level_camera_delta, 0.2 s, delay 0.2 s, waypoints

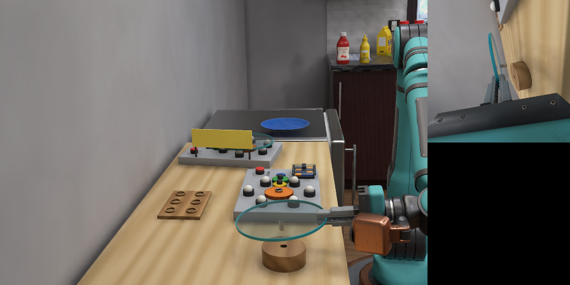R 200 449 953, -97 9 22, 9 100 -2, 5. Camera 1392, -2 28 96, 100 6 0

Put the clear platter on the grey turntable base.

R504499610501529505495
